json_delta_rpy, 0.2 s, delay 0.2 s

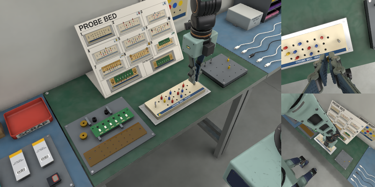R 443 -54 110, 0 -1 -100, 6 -100 1, 6. Base. Camera -8 411 690, 61 -32 -72, -51 -86 -5

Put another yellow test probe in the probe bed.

{"arm": {"position": {"x": 0.3, "y": 19.7, "z": -21.4}, "grip": 0.00}}
